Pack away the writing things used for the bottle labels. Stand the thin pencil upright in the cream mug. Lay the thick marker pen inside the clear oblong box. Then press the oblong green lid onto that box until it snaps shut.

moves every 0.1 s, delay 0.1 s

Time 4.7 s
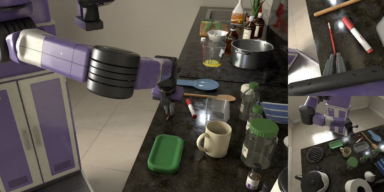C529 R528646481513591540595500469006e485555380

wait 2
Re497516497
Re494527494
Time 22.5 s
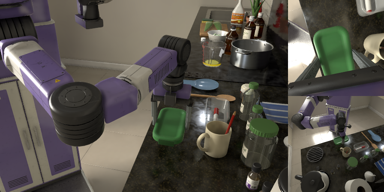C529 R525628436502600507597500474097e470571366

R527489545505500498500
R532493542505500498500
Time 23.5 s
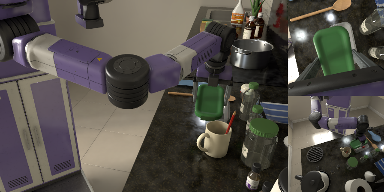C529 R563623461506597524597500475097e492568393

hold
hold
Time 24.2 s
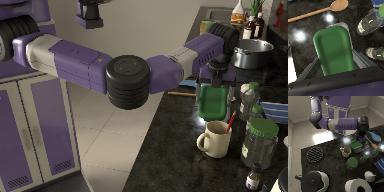C529 R566623462506597525597500475097e493568397

R512507509
R506506506
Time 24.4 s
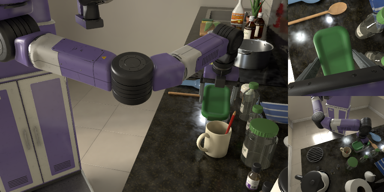C529 R569625464506597525597500475097e495568401

R501503504
R500501503
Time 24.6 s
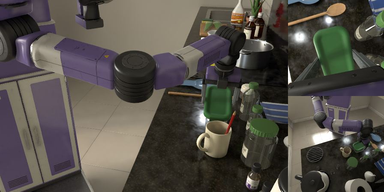C529 R570626465506597525597500475097e495568401

R500500504
R500501504496500501500
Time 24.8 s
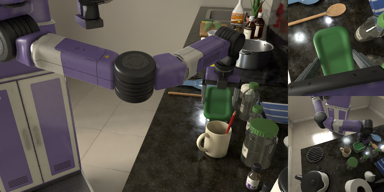C529 R571627466507597525597500475097e496568402

R500504504492500502500
R500506504489500503500
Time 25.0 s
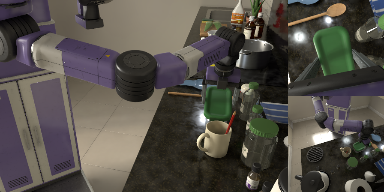C529 R571628467506597523597500475097e496568404

R500507503488500503500
R500506503489500502500
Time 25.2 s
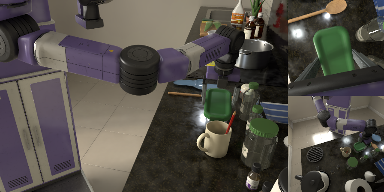C529 R571629468503599514597500475097e498566410

R499505502491500502500
R499504501494500501500
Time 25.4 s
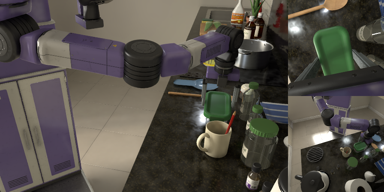C529 R571631468501600506597500475097e500564415

R499504501497500500500
R499502501499500500500
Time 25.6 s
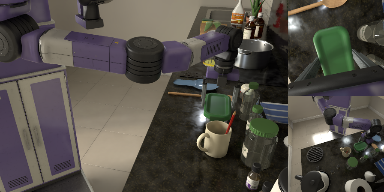C529 R571633469500600500597500475097e501564420

hold
hold
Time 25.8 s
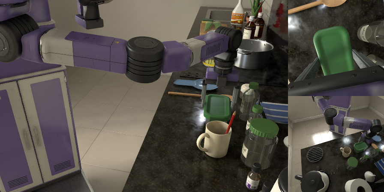C529 R571633469500600500597500475097e501564420

hold
R499503500
R499507500
R499510500
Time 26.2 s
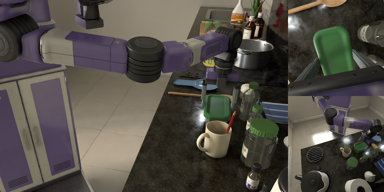C529 R572634469500600500597500475097e501564420

R498513500
R499514500
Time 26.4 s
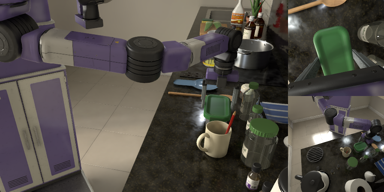C529 R571634469500600500597500475097e501564421

R499516500
hold
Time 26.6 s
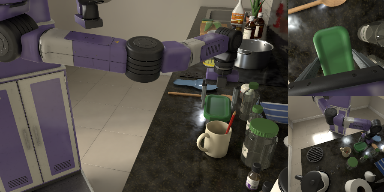C529 R571634469500600500597500475097e501564421

hold
R499509500
R498504500
R498501500
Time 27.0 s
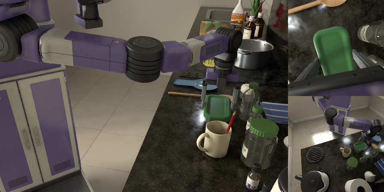C529 R572634469500600500597500475097e501564420

R499499500500500500513
R499498500
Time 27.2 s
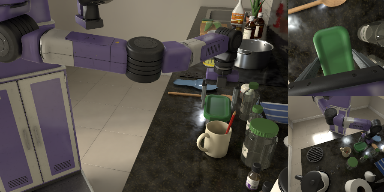C529 R572634469500600500597500475097e501564420

hold
hold
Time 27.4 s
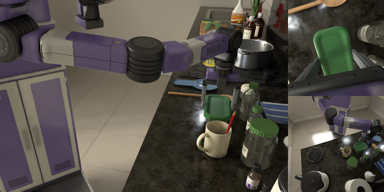C529 R572634469500600500597500475101e501564420

R498497500
R498488500
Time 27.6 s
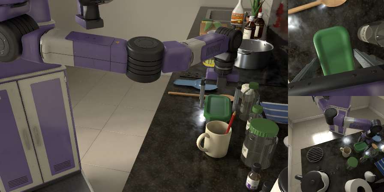C529 R572634469500600500597500475110e501564420

R498476500e501495500
R498464500e500498501
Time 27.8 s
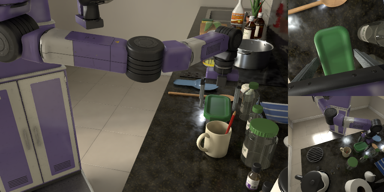C529 R571630469500600500597500475110e501562420

R495457499e500498500
R489457498e500496496
